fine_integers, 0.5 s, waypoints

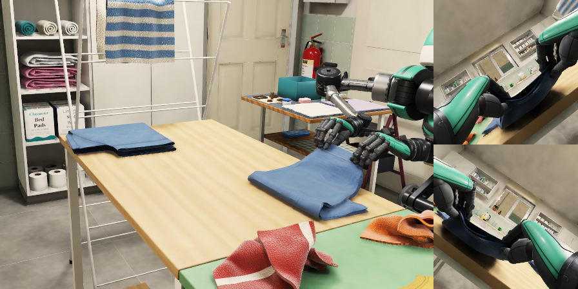R 592 -103 70, 79 19 -58, 57 14 81, 0, tips 15 39 124, 21 55 127, 2 53 126, -13 48 121, -27 49 109. L 599 27 68, 78 -24 -58, -55 17 -82, 0, tips 15 -38 125, 21 -54 127, 4 -52 126, -13 -47 121, -28 -49 110. Base. Camera 1565 903 478, -49 -82 -29, -86 50 3
59248,-10331,6983,14697,18744,9531,25,1532,3875,12427,2114,5452,12670,248,5347,12615,-1277,4759,12147,-2723,4868,10947,59860,2735,6836,-14222,19211,-9994,0,1524,-3837,12520,2117,-5420,12666,358,-5202,12588,-1275,-4718,12143,-2778,-4948,10956,0,0,0

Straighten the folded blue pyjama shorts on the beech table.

72413,-10755,21999,14999,18989,9183,0,2014,7594,10436,1894,2949,11495,452,4170,12000,-1256,4755,12153,-2710,4952,10946,72905,2274,21339,-14531,19533,-9506,0,2066,-7895,10295,1888,-2880,11434,496,-4073,11981,-1252,-4749,12194,-2779,-5028,10961,-5,1,0
